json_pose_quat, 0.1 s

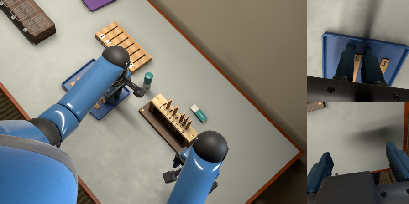R 519 6 939, 0 0 -100, 0 -100 0, 94. L 541 368 801, 0 0 -100, -99 -12 0, 18. Camera 89 -141 2132, 36 28 -89, 77 -62 12
{"right": {"position": [0.519, 0.006, 0.939], "rotation": [0.000, 1.000, 0.000, 0.000], "gripper": 0.094}, "left": {"position": [0.541, 0.368, 0.801], "rotation": [0.001, -0.750, 0.662, -0.001], "gripper": 0.018}}

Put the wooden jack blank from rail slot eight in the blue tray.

{"left": {"position": [0.541, 0.369, 0.801]}}
